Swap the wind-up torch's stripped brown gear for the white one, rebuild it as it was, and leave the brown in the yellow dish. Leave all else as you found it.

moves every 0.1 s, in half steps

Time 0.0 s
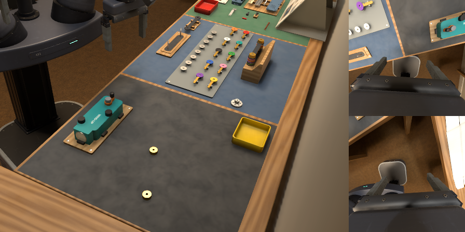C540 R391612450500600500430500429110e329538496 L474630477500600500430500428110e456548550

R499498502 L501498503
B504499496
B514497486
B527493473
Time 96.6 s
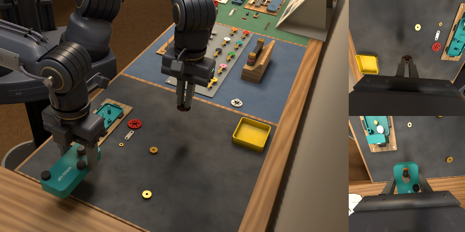C540 R460646378500600500591500459058e387580405 L518637421500600500409500541010e491548489

L609502497
L608506499
L608512499
L603520500
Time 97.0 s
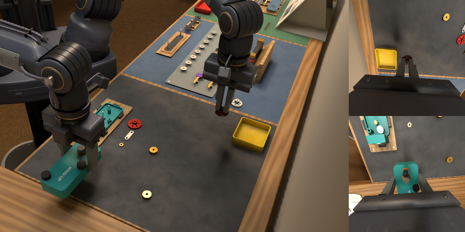C540 R460646378500600500591500459058e387580405 L538639420500600500409500541010e499557484

L602528499
L591534499
L568530498
L547522499
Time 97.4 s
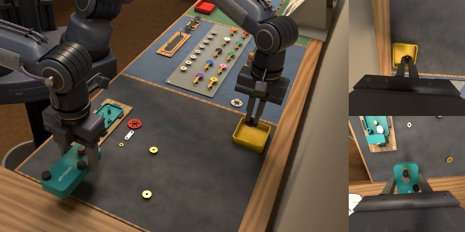C540 R460646378500600500591500459058e387580405 L559646419499600500409499541010e508570478

L520510500
L504502501
hold
hold
hold
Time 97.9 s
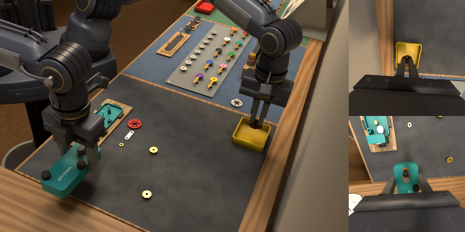C540 R460646378500600500591500459058e387580405 L561647420500600500409500541010e509572477

hold
hold
L494496500
hold
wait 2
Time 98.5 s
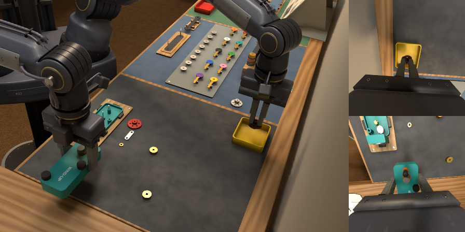C540 R460646378500600500591500459058e387580405 L560647419500600500409500541010e509572477

L499516501
L499534501
L499540501
L499532501
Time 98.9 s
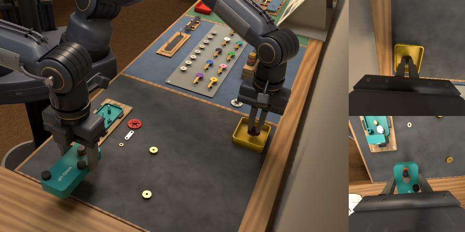C540 R460646378500600500591500459058e387580405 L561654419500600500409500541010e510574477

L497524503
L497518503
L497510503
L497504500500500500513
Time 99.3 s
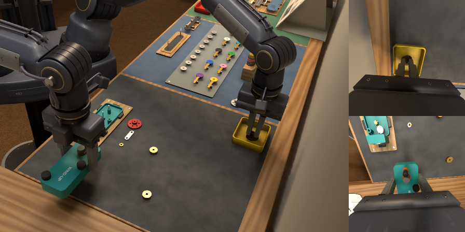C540 R460646378500600500591500459058e387580405 L561657420500600500409500541010e511575476

hold
hold
hold
hold
hold
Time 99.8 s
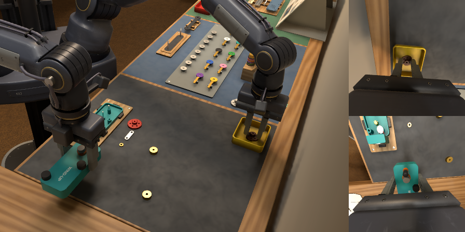C540 R460646378500600500591500459058e387580405 L561658419500600500409500541023e511575476

L497468503
L497440511
L491440542
L485462576
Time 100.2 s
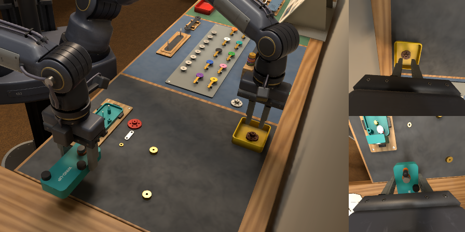C540 R460646378500600500591500459058e387580405 L560649423500600500409500541023e509570480

L483480597
L481492602
L481498604
L483500592
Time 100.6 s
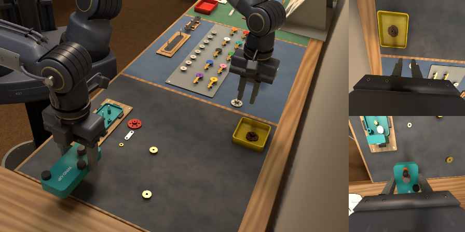C540 R460646378500600500591500459058e387580405 L557647444500600500409500541023e505557495

L488508568
L491516539
L495512518
L497502506
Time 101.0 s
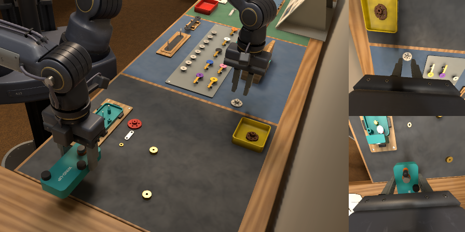C540 R460646378500600500591500459058e387580405 L555650454500600500409500541023e504554501

hold
hold
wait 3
L497514503
L496530504
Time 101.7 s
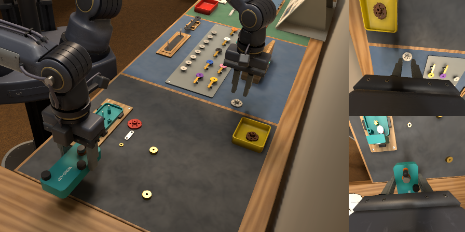C540 R460646378500600500591500459058e387580405 L555650454500600500409500541023e504554501

L496534504
L496526504
L497520503
L499516501
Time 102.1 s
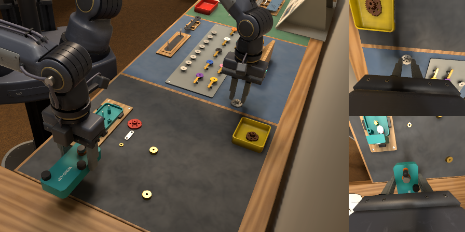C540 R460646378500600500591500459058e387580405 L555657454500600500409500541023e506556500

L499510501
hold
hold
L497498500500500500485
hold
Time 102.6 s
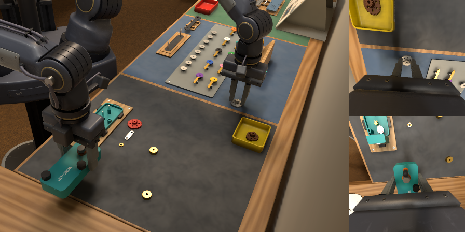C540 R460646378500600500591500459058e387580405 L555659454500600500409500541022e507557499

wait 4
L499496501500500500497
hold
hold
L496498501
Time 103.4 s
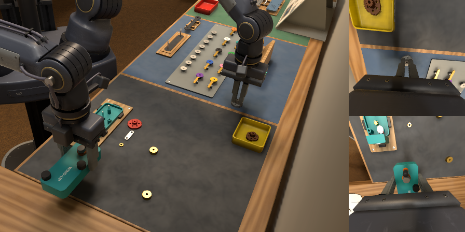C540 R460646378500600500591500459058e387580405 L555658454500600500409500541009e507557499

hold
L497492500
L499466501
L494436500
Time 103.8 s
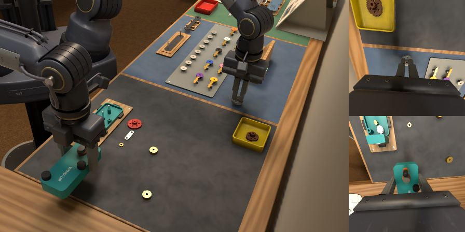C540 R460646378499600500591500459058e387580405 L555654454500600500409500541009e506556500

L472420491
L444422482
L418438473
L406458469
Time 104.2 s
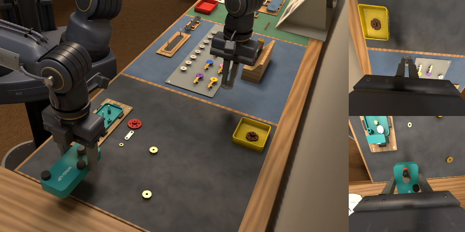C540 R460646378499600500591500459058e387580405 L545641451500600500409500541009e497548504

L397474466
L396484467
L393492464
L392496463
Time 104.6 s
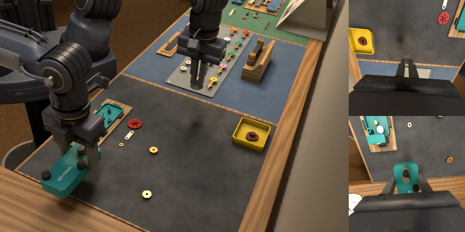C540 R460646378499600500591500459058e387580405 L521637442500600500409500541009e490544506

L392498463
L392498466
L392498466
L393498464
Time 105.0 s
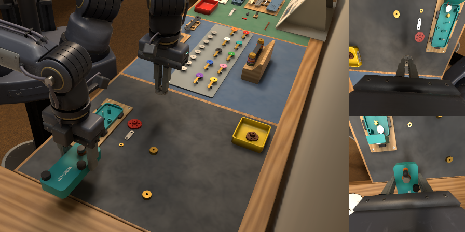C540 R460646378500600500591500459058e387580405 L498637435500600500409500541009e486542503

L396502464
L393506464e492506466
L394514466
L397520466
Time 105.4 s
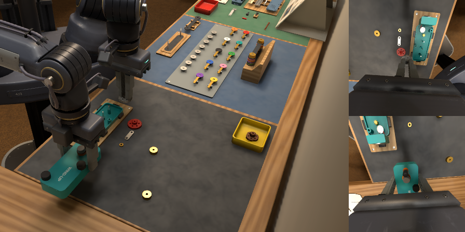C540 R460646378500600500591500459058e387581405 L479639428500600500409500541009e484542497

L407528470
L421534476
L448536484
L473532493
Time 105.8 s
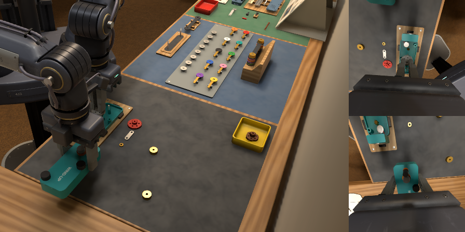C540 R460646378500600500591500459058e387580405 L462647422500600501409500541009e480545486

L490518498
hold
hold
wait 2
L500500503
